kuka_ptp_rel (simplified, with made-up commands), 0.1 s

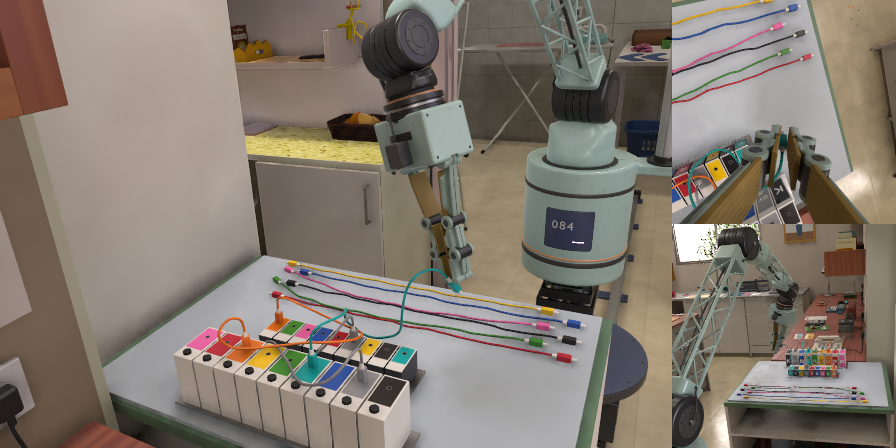R joints 11 42 82 22 54 4, 935 -70 200, 11 29 -95, 45 84 31, 10. Torso joints 49. Base. Camera 1692 170 597, -80 -47 -38, -48 87 -7

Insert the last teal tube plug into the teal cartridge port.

PTP_REL {A1 -0.15, A2 -0.89, A3 1.37, A4 -1.08, A5 -3.03, A6 -2.05}
GRIP(0.3)
